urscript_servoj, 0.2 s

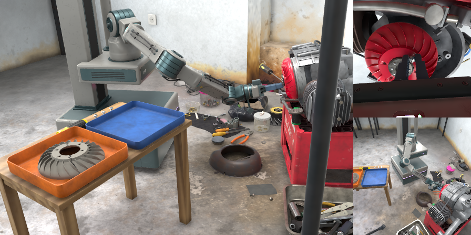R joints 44 105 56 87 -55 -61 126, 761 12 371, 97 15 19, -10 97 -22, 12. Torso joints 103. Base. Camera 743 -1590 952, -25 87 -42, 97 25 -6
servoj([0.7616, 1.8391, 0.9754, 1.5123, -0.9598, -1.0677, 2.1964])
rq_move(227)
set_torso([0.103])
set_base([0.000, 0.000, 0.0000])

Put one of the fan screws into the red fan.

servoj([0.7714, 1.8481, 0.9831, 1.5080, -0.9559, -1.0635, 2.5558])
rq_move(255)
